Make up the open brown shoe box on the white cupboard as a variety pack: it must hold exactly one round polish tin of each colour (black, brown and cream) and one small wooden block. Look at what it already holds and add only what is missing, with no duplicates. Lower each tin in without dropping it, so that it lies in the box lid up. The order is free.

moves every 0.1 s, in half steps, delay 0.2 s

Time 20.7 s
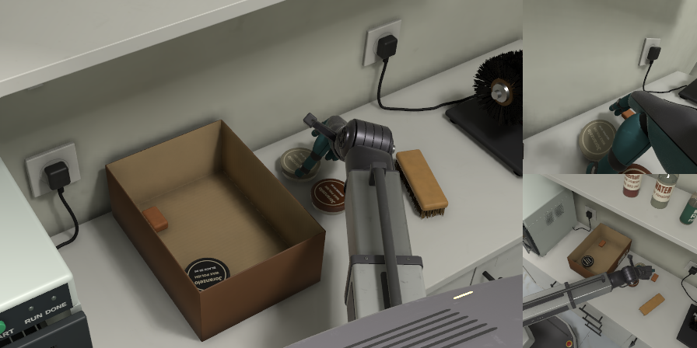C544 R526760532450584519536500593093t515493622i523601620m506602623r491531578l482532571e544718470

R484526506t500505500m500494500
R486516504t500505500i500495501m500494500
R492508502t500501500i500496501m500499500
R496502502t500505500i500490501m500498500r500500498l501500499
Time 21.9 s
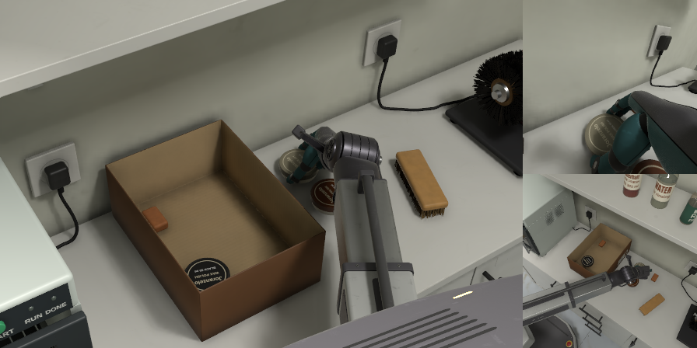C544 R522767534450584519536500593070t515503622i524588623m506588623r492530572l483531562e540724472

R500490500t502518499r500499496
R500472500r500499496l500501499
R494448498
R486424492498502500500
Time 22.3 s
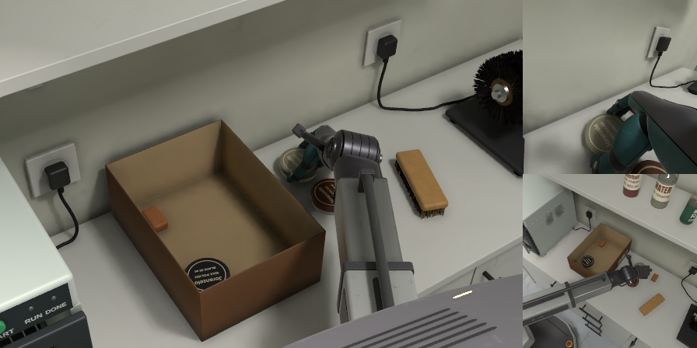C544 R522765534450585519536500593070t515503622i524588623m506588623r492528568l484530559e540723472

R478410486r500500497l500501499
R470406482500502500500
R458410475
R448416469500502500500
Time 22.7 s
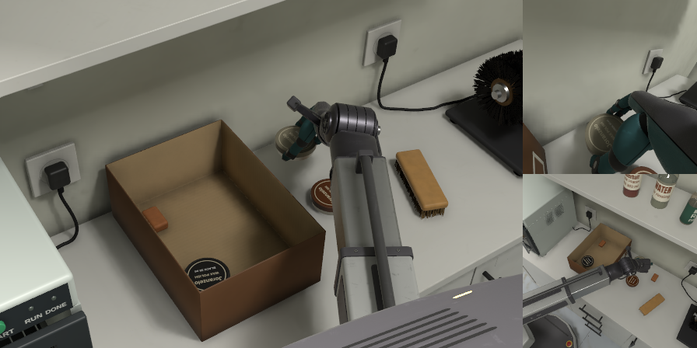C544 R518748531450585519537501593070t515503622i524588623m506588623r492528565l483531557e538710470

R441428463500504500500
R433440457
R423458453500502502500
R417478449500502502500
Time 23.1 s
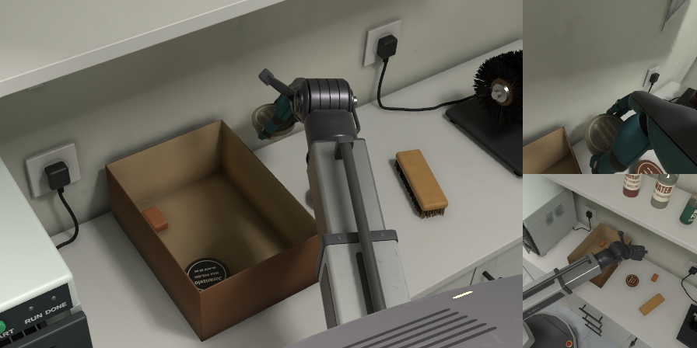C544 R506730524451585521540500592070t515503622i524588623m506588623r492528565l483531556e528695463

R415500447500502500500
R419524449500502500500
R433538459
R448540469498500500500
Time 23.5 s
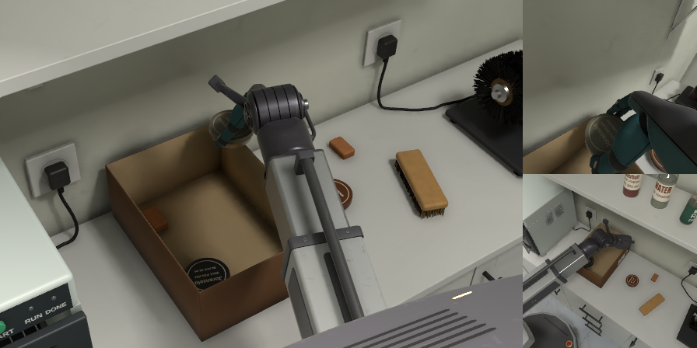C544 R488727512452585523542500591070t515503622i524588623m506588623r492528565l483531556e512690452

R470530482
R490514494
hold
hold
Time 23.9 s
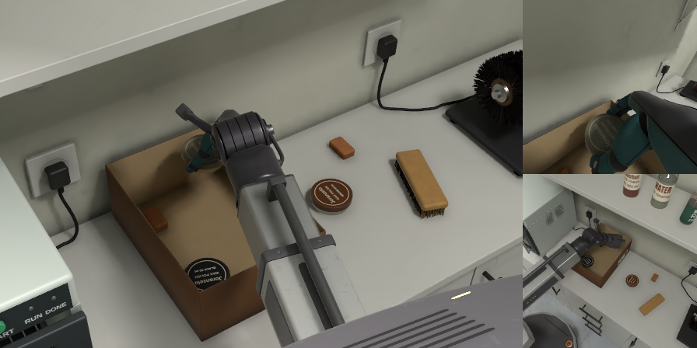C544 R479734506452585522542500591070t515503622i524588623m506588623r492528565l483531556e503697445

R488518494500500502500
R478540486t503518499i498486500r500501498
R476562486
R480580490
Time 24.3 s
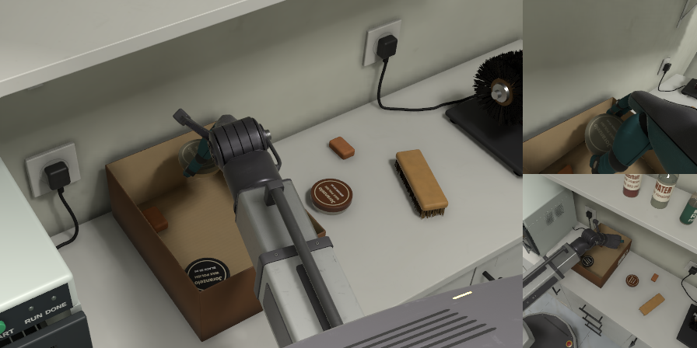C544 R477737505451584522542501591070t515503622i524588623m506588623r492528564l483531556e502699444

R488588494
R498586500
R504570502500502500500
R504552502
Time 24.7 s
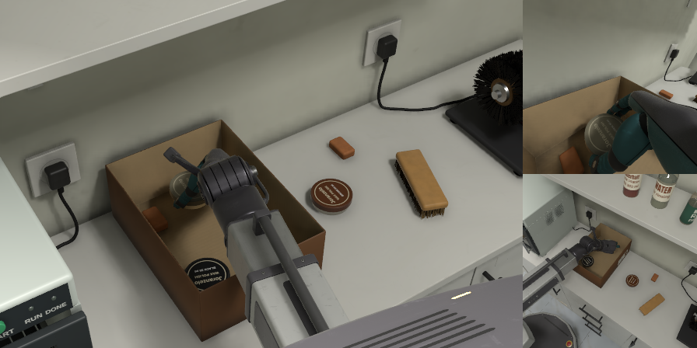C544 R473755502451584522542500591070t517503622i524588622m506588623r492529564l483531556e499712442

R502536502
R500522502t500519499
hold
hold
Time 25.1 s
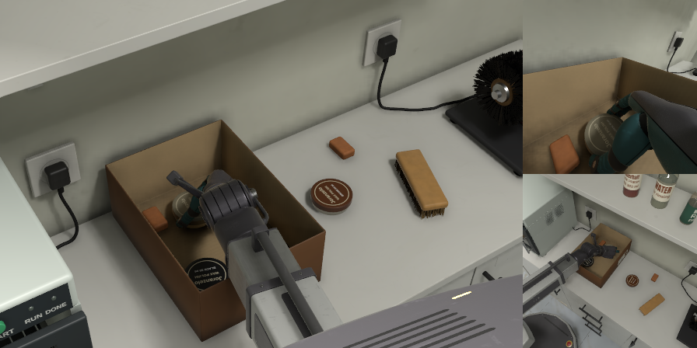C544 R474766503451584523543500590070t517503622i524588622m506588623r492529564l483531556e499723442

Rt500514500i499490501m501497500
R500502502t500505500i500497500m500499500r500500499
Rt500499500i500500499m500501500r500500501
Ri500501500r499500500
Rt500499500m500501500r500500499
Rt500499500i500500501m500501500r500500499
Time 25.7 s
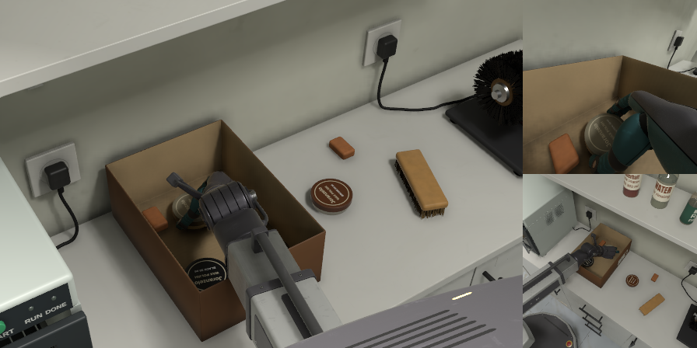C544 R474766503451584523543500590072t516502622i524589622m506588623r493529564l483531556e499724442

Rt500497500i499502500m500504500r500500501
Rt499494500i499507499m500509500r500500503l500500502
Rt499493499i499510497m500513499r499501506l500500508
Rt499496499i500506498m500511499l499500510
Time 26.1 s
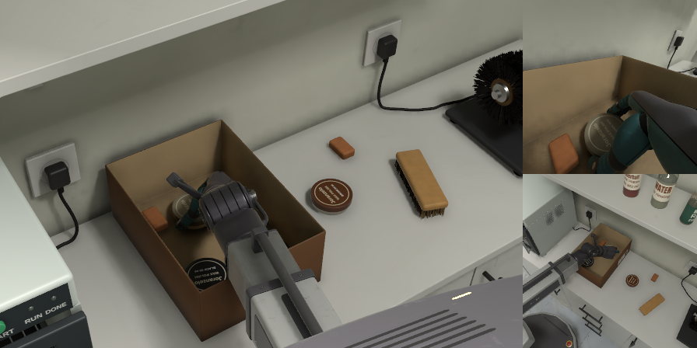C544 R474766503451584523543500590075t516500622i524591622m506590623r492529564l483531556e499724442

Rt499500500m500504500r499503506l499500505
Rm500498500r500502505l500500505
Rt500502500i500499500r500501503l500501506
Rm500498500r500500502l501501504
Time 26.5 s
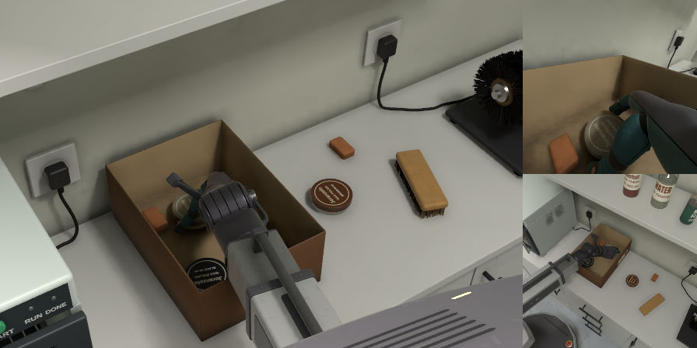C544 R474766503451584523543500590092t515494622i523599620m506602622r492530572l482531565e499724442

Rr500500502l500501502
Rl500501502
Rr500500501
hold
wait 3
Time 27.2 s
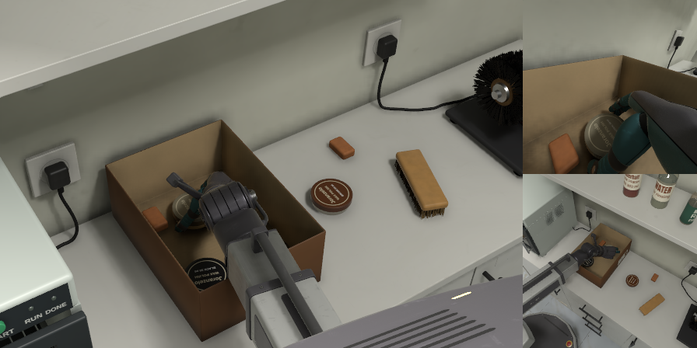C544 R474766503451584523543500590088t515496622i523598620m506599623r492531578l481532570e499724442

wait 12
R500478500
R500454498
R502430492
R506414488t500502500i500498501m500497500
R518406486t500498500i500501500m500501500
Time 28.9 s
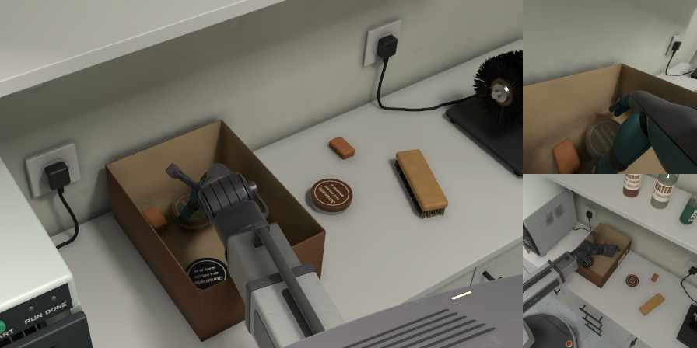C544 R474759502451584523543500590088t515496622i523598620m506599623r492531578l481532570e499719441

R530406488t500496500i500503499m500503500
R546412497500502500500
R562422503500504500500
R578438511500508500500
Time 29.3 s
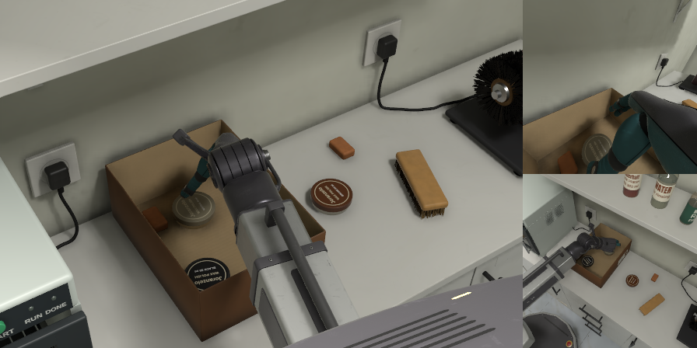C544 R479738499451584523543500590091t515494622i523600620m506601623r492531578l481532570e502703438

R588454515500510498500
R594476519498510498500
R598496523498510498500
R598514525500510498500
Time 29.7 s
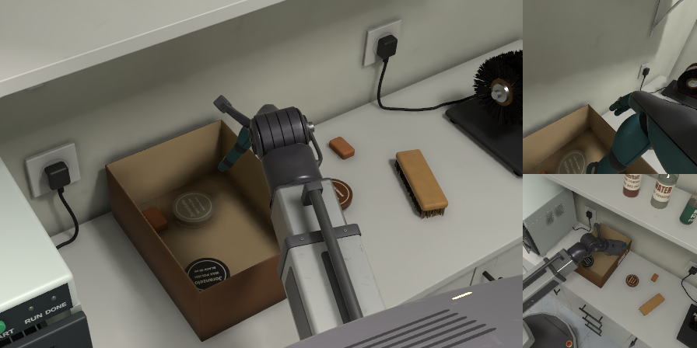C544 R497725502453585526549500587093t515493622i523601620m506602623r492531578l481532570e514691439

R594530523500512498500
R590548519500512498500
R582560517500512498500
R574572515500510498500
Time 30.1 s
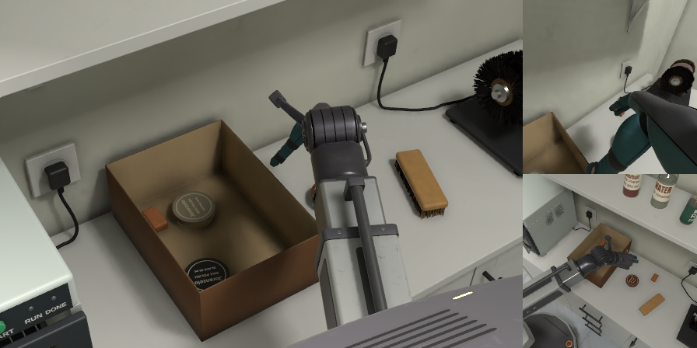C544 R519730507456585529556501583093t515493622i523601620m506602623r492531578l481532570e529692442

R564578511500510498500
R552580507500508498500
R540578505498506498500
R522562504
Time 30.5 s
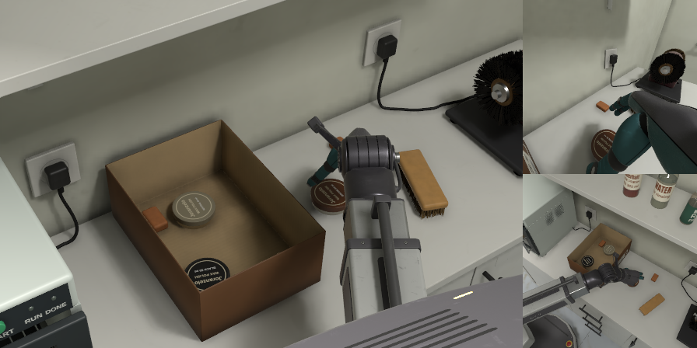C544 R535746509459585532561500579093t515493622i523601620m506602623r492531578l481532570e540705444

R510544504
R502522502
R500506500
hold
